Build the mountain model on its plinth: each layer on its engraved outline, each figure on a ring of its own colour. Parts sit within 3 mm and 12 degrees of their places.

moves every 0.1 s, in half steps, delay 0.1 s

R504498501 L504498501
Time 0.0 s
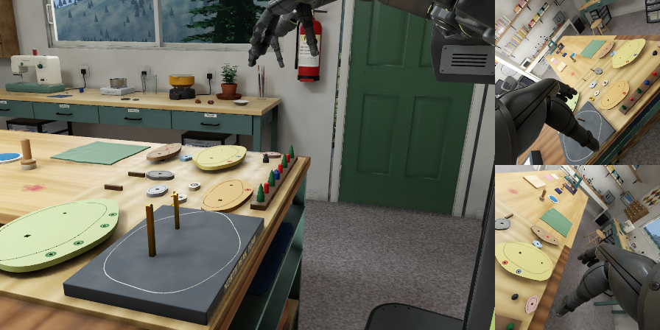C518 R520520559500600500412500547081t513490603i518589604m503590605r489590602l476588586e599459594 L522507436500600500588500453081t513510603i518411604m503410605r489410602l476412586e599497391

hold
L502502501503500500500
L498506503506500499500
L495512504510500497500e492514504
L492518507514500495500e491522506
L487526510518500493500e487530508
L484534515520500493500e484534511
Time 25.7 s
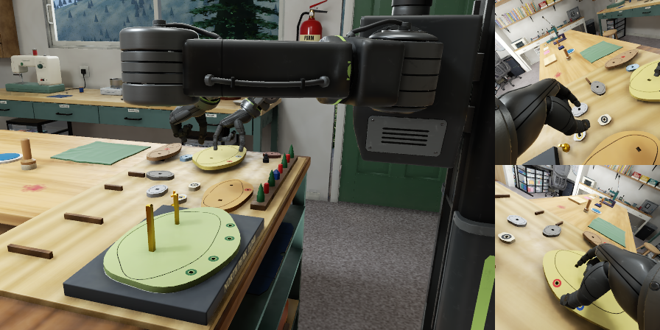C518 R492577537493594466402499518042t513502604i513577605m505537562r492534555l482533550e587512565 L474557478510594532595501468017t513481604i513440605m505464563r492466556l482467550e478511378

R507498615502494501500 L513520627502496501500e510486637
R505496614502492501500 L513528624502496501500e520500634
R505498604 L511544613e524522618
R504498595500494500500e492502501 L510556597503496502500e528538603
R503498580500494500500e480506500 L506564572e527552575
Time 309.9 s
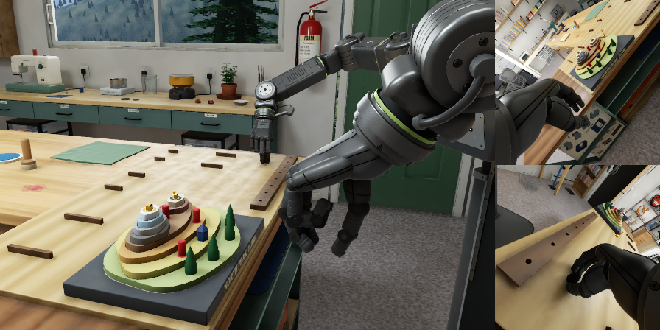C518 R520588544500600500483500402020t512523605i520556605m505556605r492534555l482532550e587511570 L522549338500600500585500448016t513475605i520446605m506447606r492466556l482467550e614510315

Rt500507499i500495500m500495500
Rt500502499i500499500m500495500
Rt501504499i500498499m500498499
Rt501507498r500500498l500501498
Ri499497499m500498498
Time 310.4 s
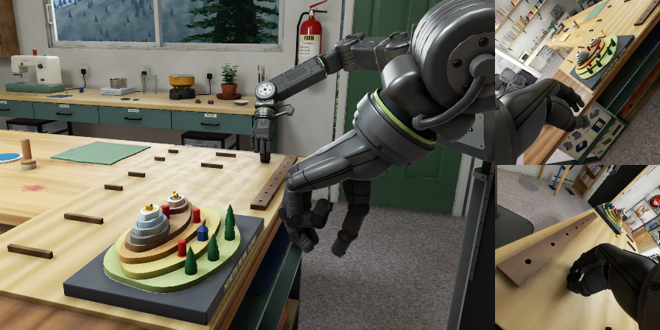C518 R520588544500600500483500401013t512526605i520552605m505551606r492534555l482532550e587511570 L522549338500600500585500448016t513475605i520446605m506447606r492466556l482467550e614510315

Rr500500497
Rl500500498
hold
Rr500501498
hold
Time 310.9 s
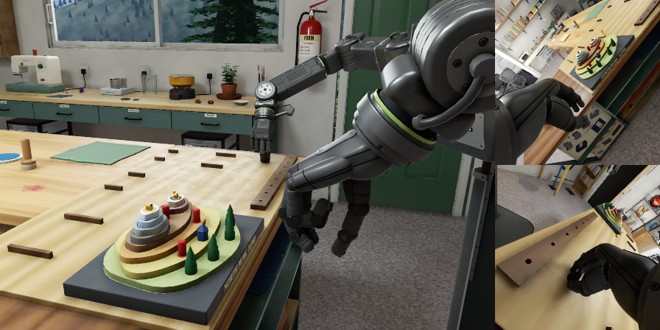C518 R520588544500600500483500402013t513527605i520552605m505551605r492534551l482533547e587511570 L522549338500600500585500448016t513475605i520446605m506447606r492466556l482467550e614510315

hold
R501480498
R501456496
R496424485
R491402468
R480396443
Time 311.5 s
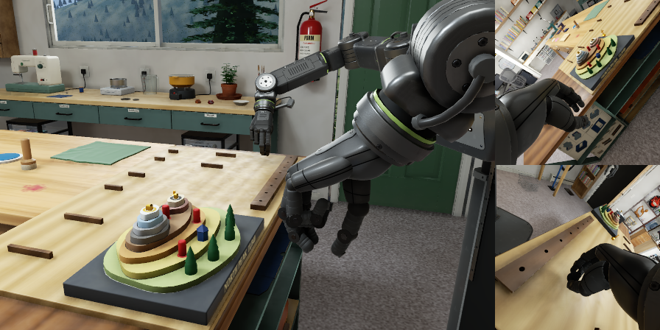C518 R520580543500600500483500402013t513527605i520553605m505551605r492535551l482533547e589510570 L522549338500600500585500448016t513475605i520446605m506447606r492466556l482467550e614510315

R471404419
R462424397
R457442383500500500500t499506498
R453462375
R452474370
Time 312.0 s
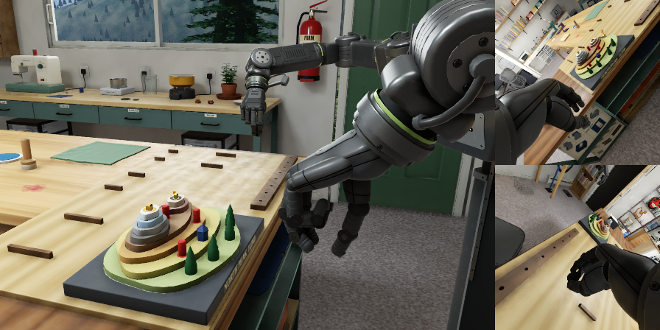C518 R512562523500600501483501402013t512527604i520552605m505551605r492535551l482533547e584510570 L522549338500600500586500448016t513475605i520446605m506447606r492466556l482467550e614510315

R453486368
R452492367
R452496367e399524452
R452498367e399516445
R452498367e401512436
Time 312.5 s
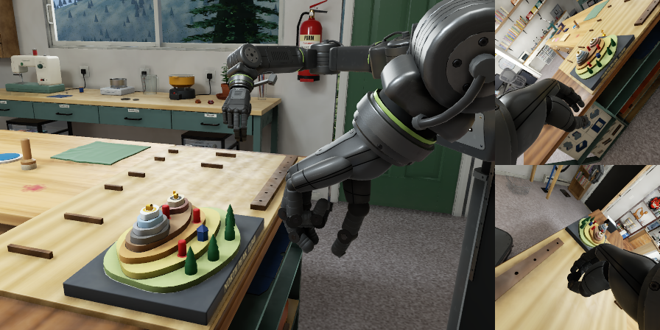C518 R501560495501600501483501401013t512527604i520552605m505551605r492535551l482533547e564516563 L522549338500600500586500448016t513475605i520446605m506447606r492466556l482467550e614510315

R452500367e402512427
R452500367t501505499e405516417
R452500367e408514406
R452500367e414512398
R452500367e423508396
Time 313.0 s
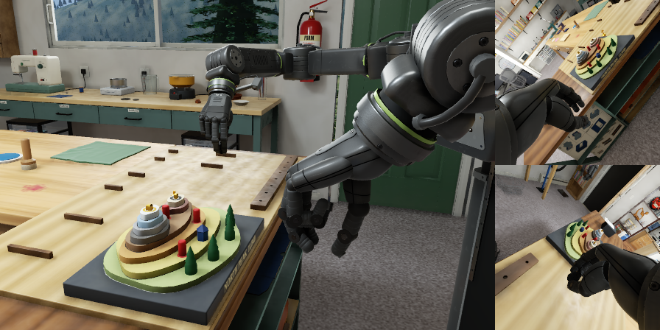C518 R490560466501600501483501401013t512527604i520552605m505551605r492535551l482533547e543519546 L522549338500600500586500448016t513475605i520446605m506447606r492466556l482467550e614510315

R452502370e429506387
R452502370e437502381
R453504373e444500374
R456504378
R460506393
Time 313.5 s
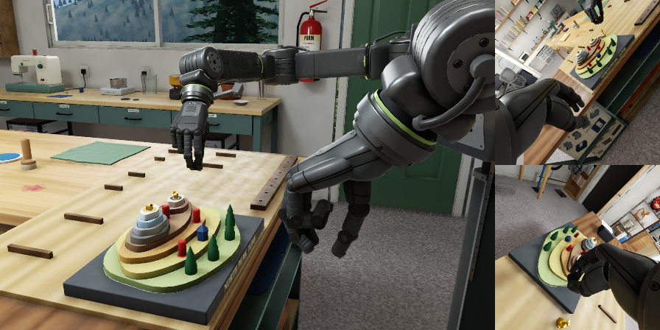C518 R480560438501600500483501401013t512527604i520552605m505551605r492535551l482533547e528520522 L522549338500600500586500448016t513475605i520446605m506447606r492466556l482467550e614510315

R467508411
R475510434
R483512455
R491510476
hold
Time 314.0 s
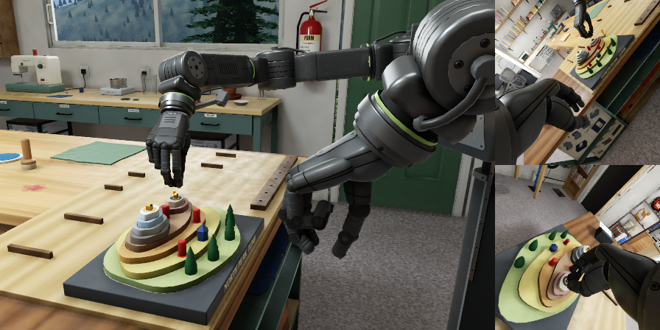C518 R473562421501600500483501401013t512527604i520552605m505551605r492535551l482533547e523520501 L522549338500600500586500448016t513475605i520446605m506447606r492466556l482467550e614510315

hold
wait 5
R502498504
R501498506
hold
hold
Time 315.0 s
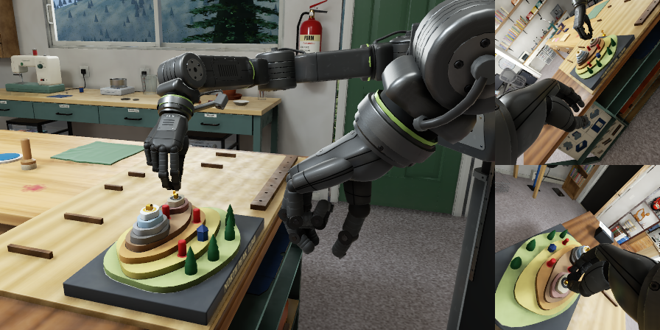C518 R473563420500600500483500402013t512527604i520552605m505551605r492535551l482533547e523521500 L522549338500600500585500448016t513475605i520446605m506447606r492466556l482467550e614510315

R502498504
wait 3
R502504504497500500500
R502508507496500502500
R502514507
R502514504
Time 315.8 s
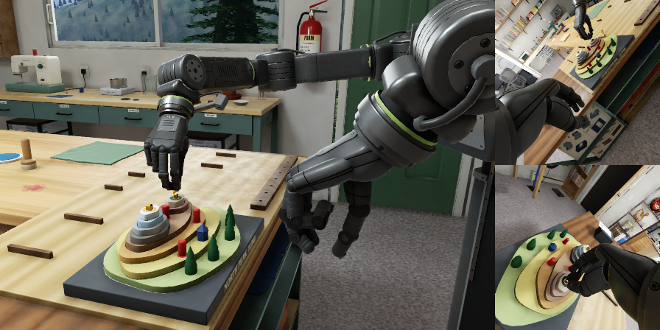C518 R473563421500600499483499402013t512527604i520552605m505551605r492535551l482533547e523521501 L522549338500600500585500448016t513475605i520446605m506447606r492466556l482467550e614510315

R502514501
R502514501
hold
hold
hold
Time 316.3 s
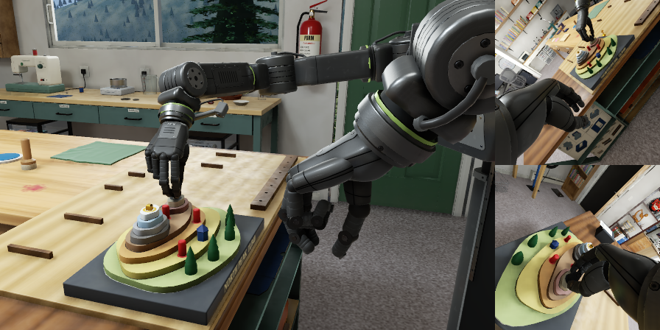C518 R473567421499600499483499402013t512527604i520552605m505551605r492535551l482533547e523523501 L522549338500600500585500448016t513475605i520446605m506447606r492466556l482467550e614510315

hold
R503502502
R503504502t501504499m500498499
R500506503t500501500i500499500m500499500
R500504503t500499500i500501500m500501500
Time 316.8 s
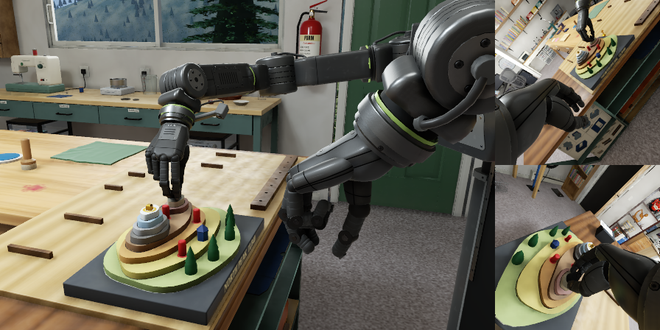C518 R473567421499600499483499402013t512527604i520552605m505551605r492535551l482533547e523524501 L522549338500600500586500448016t513475605i520446605m506447606r492466556l482467550e614510315

Rt500499500i500502500m500502500
Rt500498500i500502500m500502500
Rt500497500i500503500m500503500
R503496502t500495500i500504500m500504500
R502476504500502500500t500494500i500503500
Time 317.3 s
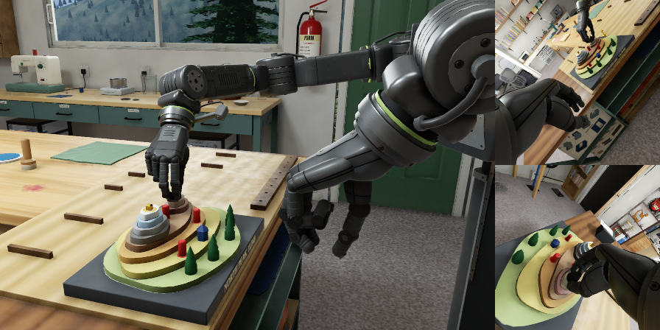C518 R473568421499600499483499402016t512525604i520555605m505554605r492535551l482533547e524524501 L522549338500600500585500448016t513475605i520446605m506447606r492466556l482467550e614510315

R501456508500506500500i500501500
R500444517498518499500t500496500i500503500m500504500r500500502l500500501e499468522
R497446528498528499500e501464533
R495456536500538500500
R495468541500544500500r500500502l500500501
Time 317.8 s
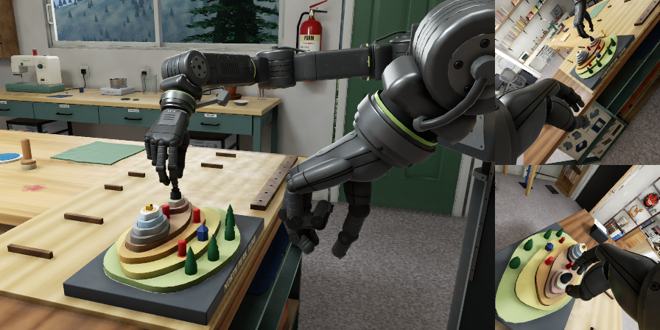C518 R472560423499600498474498403028t512519604i520559605m505559605r492535552l482533547e523519505 L522549338500600500585500448016t513475605i520446605m506447606r492466556l482467550e614510315

R495480544500548500500t501500500l500500501
R492486544500548500500
R494492545500548500500r500499502l501500502
R492494544500548500500
R495498544500548500500
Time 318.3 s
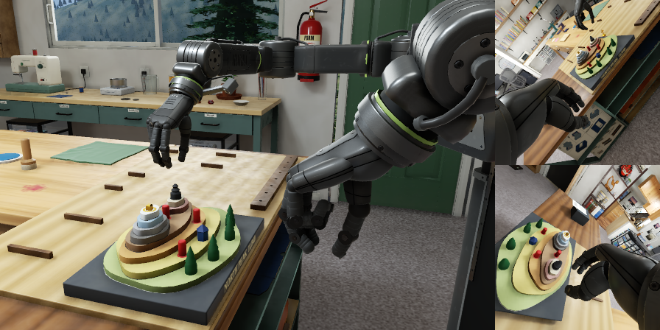C518 R471555432499600499443499418030t513518604i520560605m505560605r492534554l482533549e525514514 L522549338500600500585500448016t513475605i520446605m506447606r492466556l482467550e614511315

R495498544501548498500
R494498545501548498500e507486520
R492498544500548500500e505488516
R492502544500548500500e505492514
R493506542500548500500e504492511
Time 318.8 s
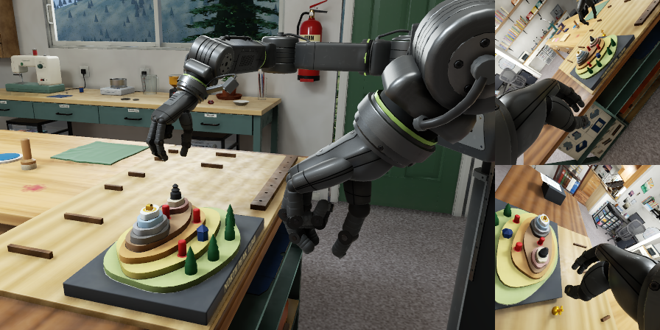C518 R469555441499600500418499443030t513518604i520560605m505560605r492533556l482533550e527512520 L522549338500600500585500448016t513475605i520446605m506447606r492466556l482467550e614510315

R492514544501548498500e502500507
R492522544501548498500e500506503
R493538542501546498500e500514503
R496554539502542501500
R497568530502534501500
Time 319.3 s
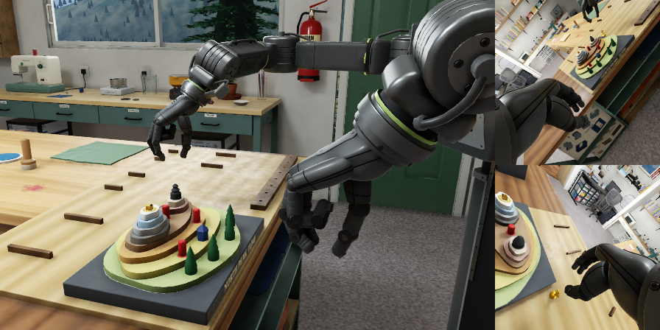C518 R467559450500600500403500476030t513518604i520560605m505560605r492533556l482533550e528512522 L522549338500600500585500448016t513475605i520446605m506447606r492466556l482467550e614510315

R498574523502524501500
R499566514500514500500
R501552508
R502532504
hold
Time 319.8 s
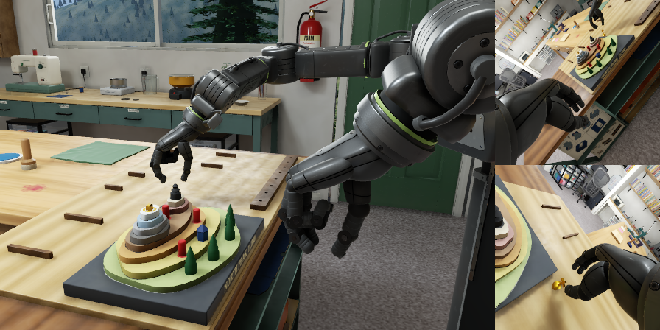C518 R466573454500600500400500493030t513518604i520560605m505560605r492533556l482533550e528518522 L522549338500600500585500448016t513475605i520446605m506447606r492466556l482467550e614511315

hold
hold
hold
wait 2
R503514502
R503530502500498500500
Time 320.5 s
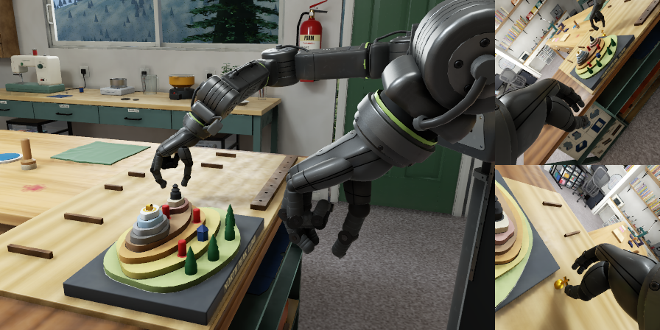C518 R466575454500600500400500493030t513518604i520560605m505560605r492533556l482533550e528519522 L522549338500600500586500448016t513475605i520446605m506447606r492466556l482467550e614511315

R503544502
R502548501e500518493
R503544502e499516492
R502536501499498502500e499516492
R502528501e501514496
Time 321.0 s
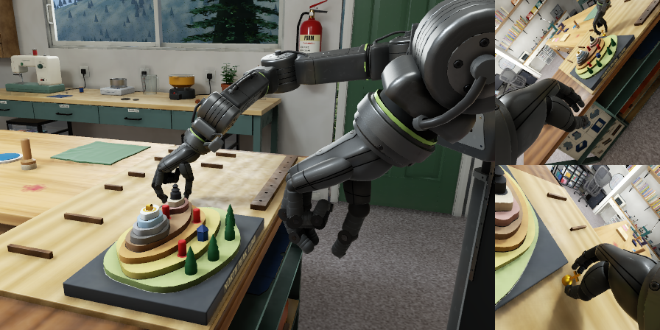C518 R466584455500600500400500492030t513518604i520560605m505560605r492533556l482533550e528523521 L522549338500600500585500448016t513475605i520446605m506447606r492466556l482467550e614510315

R502522501
hold
hold
R502500501
Rt500503500i500497500m500497500
Rt500505500i500495500m500495500
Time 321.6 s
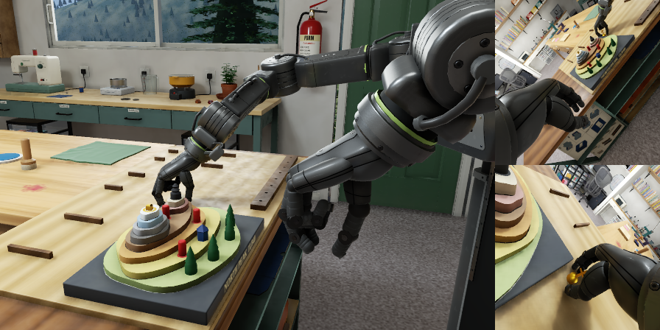C518 R466588454500600500400500492030t513518604i520560605m505560605r492533556l482533550e528525520 L522549338500600500585500448016t513475605i520446605m506447606r492466556l482467550e614510315

Ri500494500m500495500
Rt500504500i500494500m500495500
Rt500504500i500494500m500495500
Rt500504500i500494500m500495500
Rt500504500i500494500m500495500
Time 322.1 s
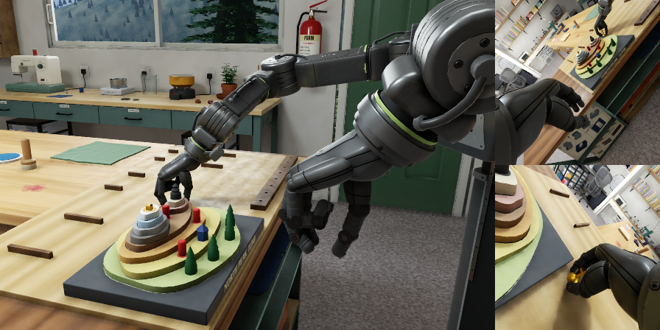C518 R466588454500600500400500492016t513524604i520552606m505553605r492533556l482533550e528525520 L522549338500600500585500448016t513475605i520446605m506447606r492466556l482467550e614510315

Rt500499500i500499500m500495500
Rt500504499i499497499m500498499r500500499
Rt500506498r500500498l500500498
Rt500508499i500496499m500498499r500500497
Rt500507498m500498499l500500498
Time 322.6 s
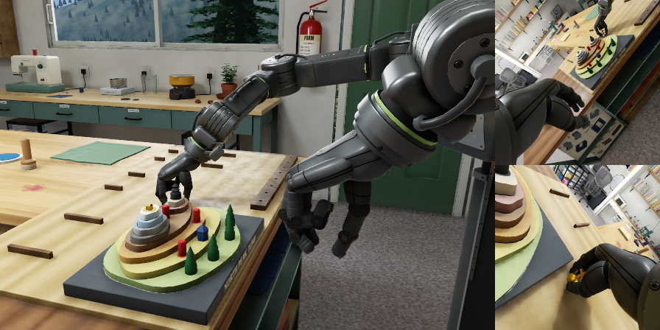C518 R466588454500600500400500492013t513525605i520550606m505551605r492534554l482533549e528525520 L522549338500600500585500448016t513475605i520446605m506447606r492466556l482467550e614510315

Rt501506499m500497499r500500498l500500498
Rr500501498
hold
hold
R502482501
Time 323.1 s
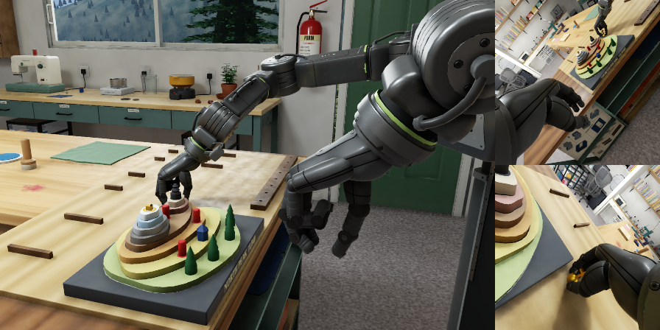C518 R466588454500600500400500492013t513525605i521549606m505551606r492534551l482533547e528525520 L522549338500600500585500448016t513475605i520446605m506447606r492466556l482467550e614510315

R503462500
R502430497
R502404487500498500500
R501388471500494500500e491450488
R503386452500490500500e486444472
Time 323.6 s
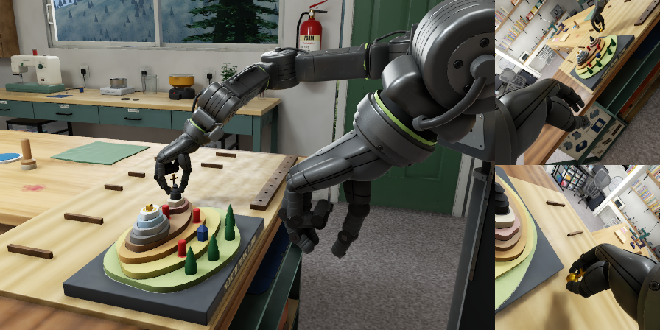C518 R466576453499600500400499491013t513525605i521549606m505551606r492534551l482533547e528521521 L522549338500600500585500448016t513475605i520446605m506447606r492466556l482467550e614510315

R503396430501486498500
R504412408501482498500
R504436391500478500500
R505458379500476500500
R504478374499474502500e486494395
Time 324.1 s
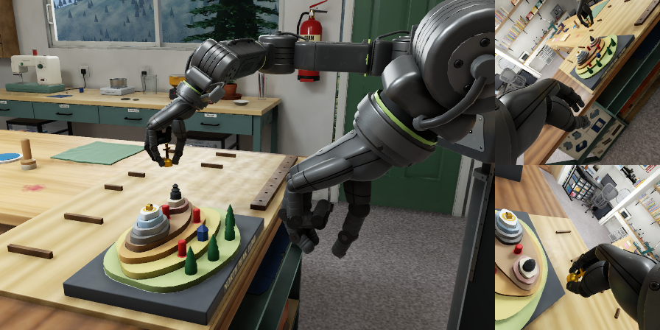C518 R466557435500600501402500479013t513525605i521549606m505551606r492534551l482533547e524511510 L522549338500600500586500448016t513475605i520446605m506447606r492466556l482467550e614511315

R503492372499474502500e492496390
R503498375499474502500
R503504382499476502500
R504506398499480502500
R503508415497482500500t502506499i499496499l500501499
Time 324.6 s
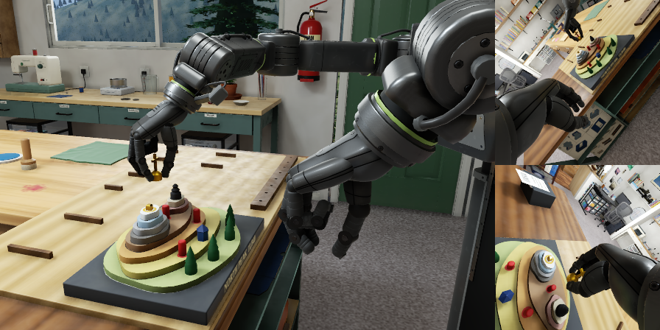C518 R467555408500600501408501461013t513525605i521549606m505551606r492534551l482533547e523510487 L522549338500600500586500448016t513475605i520446605m506447606r492466556l482467550e614510315

R504510438499488502500
R502512457499492502500
hold
R502504491499498502500
hold
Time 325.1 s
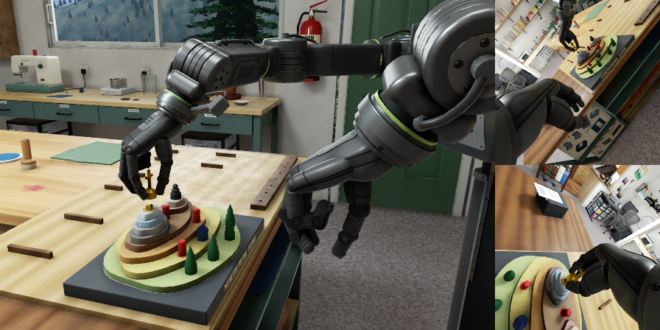C518 R467558396500600501411501454013t514525605i521549606m505550606r492534551l482534546e525513474 L522549338500600500586500448016t513475605i520446605m506447606r492466556l482467550e614510315

hold
hold
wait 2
R499502504497502498500
R496506505495504496500
R496512505
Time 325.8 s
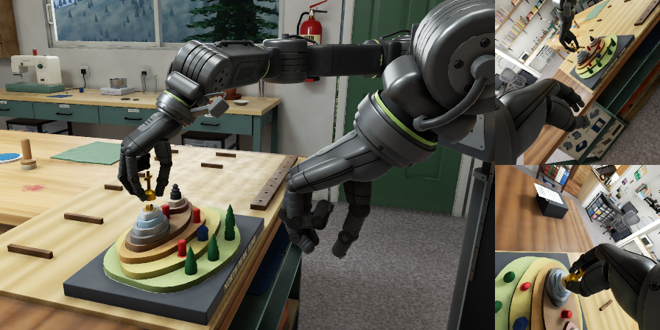C518 R467558396500600500411500454013t514525605i521549606m505550606r492534551l482534546e525513473 L522549338500600500586500448016t513475605i520446605m506447606r492466556l482467550e614510315

R500514503
R502514504
R503512502
R502508504
hold
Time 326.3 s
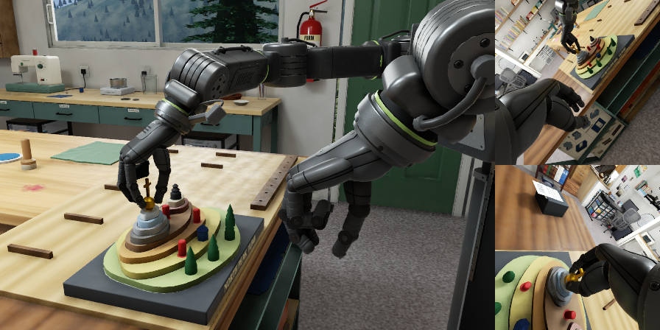C518 R466561396501600498411501455013t514525605i521549606m505550606r492534551l482534546e525515473 L522549338500600500585500448016t513475605i520446605m506447606r492466556l482467550e614510315

hold
hold
R503502502
R503504502t500505499i499497499m500498499
R503506502t500502500i500499500m500499500
Rt500499500i500501500m500501500
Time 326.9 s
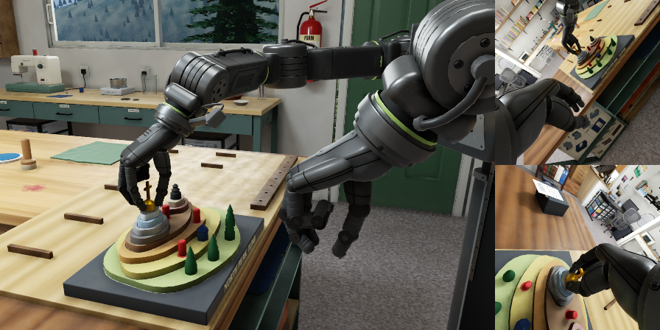C518 R466562396501600498411501455013t514524605i520549606m505550605r492534551l482534546e525516473 L522549338500600500585500448016t513475605i520446605m506447606r492466556l482467550e614510315

Rt500499500i500502500m500502500
Rt500498500i500502500m500502500
Rt500497500i500503500m500503500
R500494503t500495500i500508500m500506500r500500501l500500501
R502474504t500498499i500510499r500500502
R504450508499498502500t500502499i499504499m500501499r500499502
R509420524499494502500t500498500i499504500m500504500r500499502l500500501e493456530 Le496500499
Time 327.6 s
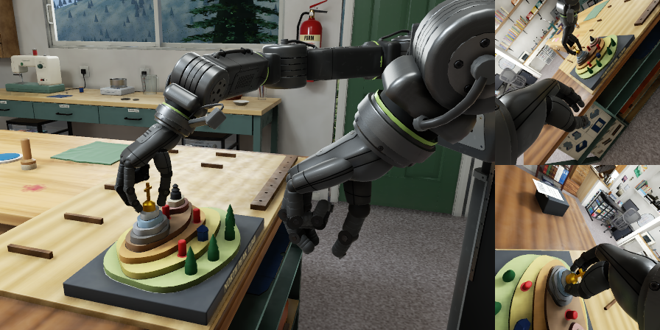C518 R466561396501600498411501455025t513519605i521557606m505557606r492534552l482534547e525516473 L522549338500600500586500448016t513475605i520446605m506447606r492466556l482467550e614510315

R514400545500490500500t499492500i500507500m500509500r500500502l500500501
R522400571500482500500t499490500i500509500m500511500r500500502l500499503
R530412594500476500500m500508500
R534432612502472501500
R537450625503470500500
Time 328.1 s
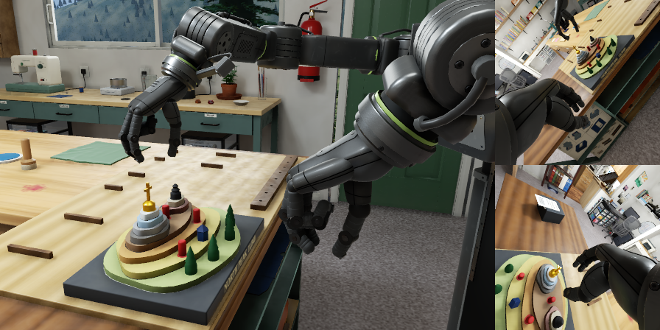C518 R469543406500600498415499447042t512512605i520567605m505567605r492534555l482533549e523506487 L522549338500600500585500448016t513475605i520446605m506447606r492466556l482467550e614510315

R539466626503470500500e513494630
R537478622501470498500e521500623
R533488609501472498500
R528494593501476498500
R524498572501482498500
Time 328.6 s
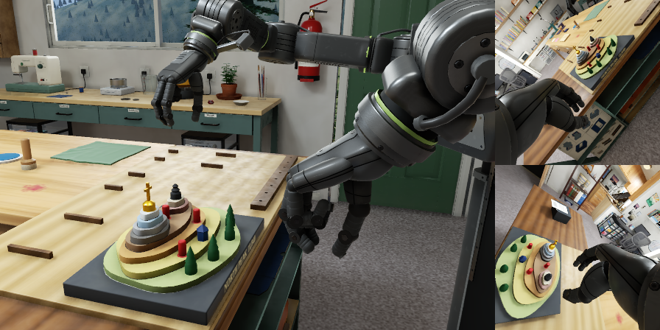C518 R476536431499600499428498431044t512511605i520568605m505568605r492534555l482533550e526505515 L522549338500600500585500448016t513475605i520446605m506447606r492466556l482467550e614510315

R516500552501486498500
R511500533
hold
hold
hold
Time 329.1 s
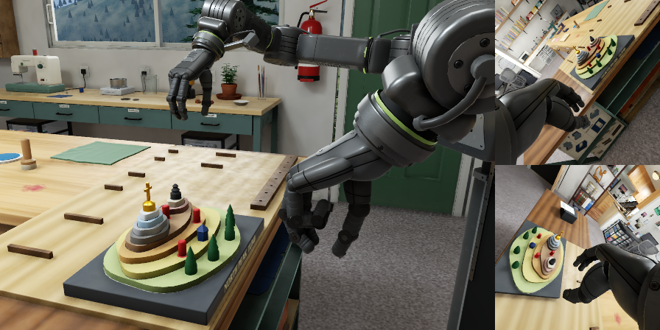C518 R479536442499600499435499424044t512511605i520568605m505568605r492534555l482533550e529507525 L522549338500600500585500448016t513475605i520446605m506447606r492466556l482467550e614510315

hold
hold
hold
hold
hold
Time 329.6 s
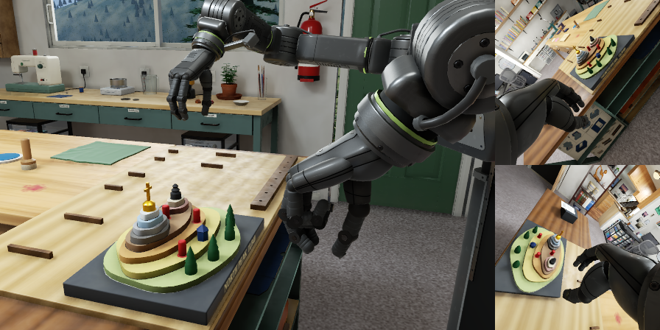C518 R479536442500600500435500424044t512511605i520568605m505568605r492534555l482533550e529507525 L522549338500600500585500448016t513475605i520446605m506447606r492466556l482467550e614510315

hold
hold
